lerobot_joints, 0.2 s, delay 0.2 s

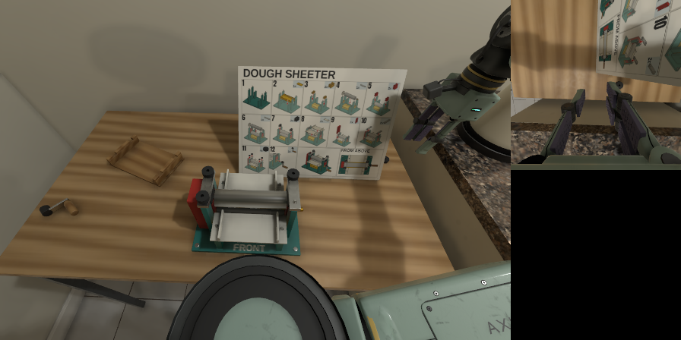R joints 86 104 -80 78 -71 104 -95, 624 -385 966, -1 12 -99, 100 1 -1, 35. Torso joints 617. Base. Head 2 52. Camera 231 2 1339, 62 2 -79, 3 -100 0
{"j1.pos": 86.5, "j2.pos": 103.8, "j3.pos": -80.2, "j4.pos": 78.2, "j5.pos": -71.0, "j6.pos": 103.6, "j7.pos": -94.9, "grip.pos": 30, "t1.pos": 616.7, "forward.pos": 0.0, "left.pos": 0.0, "turn_left.pos": 0.0, "pan.pos": 1.6, "tilt.pos": 52.0}

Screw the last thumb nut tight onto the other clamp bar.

{"j1.pos": 75.6, "j2.pos": 99.2, "j3.pos": -84.8, "j4.pos": 60.7, "j5.pos": -77.1, "j6.pos": 103.8, "j7.pos": -121.0, "grip.pos": 30, "t1.pos": 616.7, "forward.pos": 0.2, "left.pos": -0.1, "turn_left.pos": 0.0, "pan.pos": 1.5, "tilt.pos": 52.0}
